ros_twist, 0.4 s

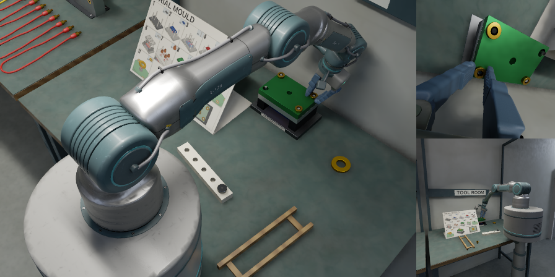R 757 38 111, -1 27 -96, -4 96 27, 22. Base. Camera -178 -449 1156, 43 44 -79, 71 -70 0

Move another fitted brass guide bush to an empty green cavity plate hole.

twist: {linear: {x: -0.001, y: 0.001, z: 0.023}, angular: {x: 0.00, y: 0.00, z: 0.00}}
gripper: {position: 0.015}
cmd_vel: {linear: {x: 0.000, y: 0.000}, angular: {z: 0.000}}
